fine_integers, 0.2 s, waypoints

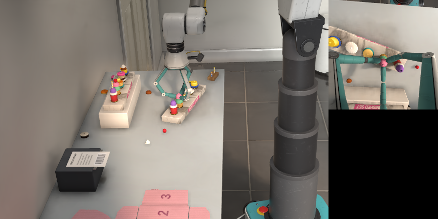R 344 -230 37, 0 0 -100, 66 75 0, 18, tips 0 -15 167, 14 7 167, -14 8 167. Base. Camera 589 1445 964, -10 -87 -49, -99 15 -8
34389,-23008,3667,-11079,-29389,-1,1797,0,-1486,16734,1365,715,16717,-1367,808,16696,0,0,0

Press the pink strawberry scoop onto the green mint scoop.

34404,-23004,3542,-11081,-29396,-7,334,0,-1286,16644,959,550,16522,-1072,589,16526,0,3,0
